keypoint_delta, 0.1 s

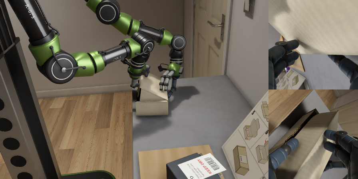R -12 513 1058, 11 73 68, 57 -61 55, 44, tips 0 -35 145, 12 27 146, -12 26 146. L 99 566 1013, -42 56 -72, 36 82 43, 50, tips 0 34 145, 12 -33 147, -12 -33 146. Base. Camera 1423, -4 47 88, 100 9 0

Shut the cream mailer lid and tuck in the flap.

R507499501507500499501505495t500501500i500498500m500500500 L499500500493488494505513507t500496500i500501500m500500500 B500500500
